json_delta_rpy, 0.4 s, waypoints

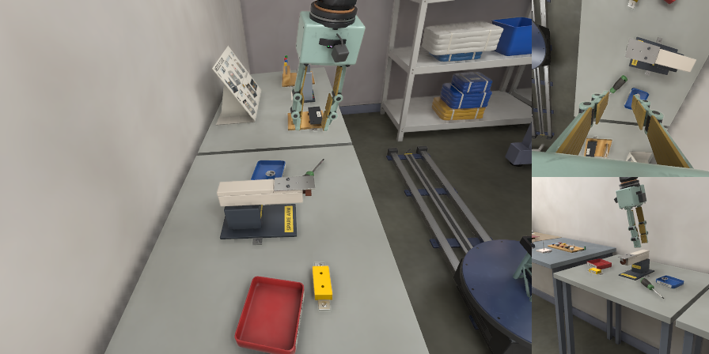R 838 8 238, 17 -17 -97, 98 10 15, 59. Camera 882 706 570, 11 -80 -58, -99 -6 -11

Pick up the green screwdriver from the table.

{"arm": {"position": {"x": 9.4, "y": 5.0, "z": -49.5}, "rotation": {"roll": 1.4, "pitch": 7.5, "yaw": -28.4}}}
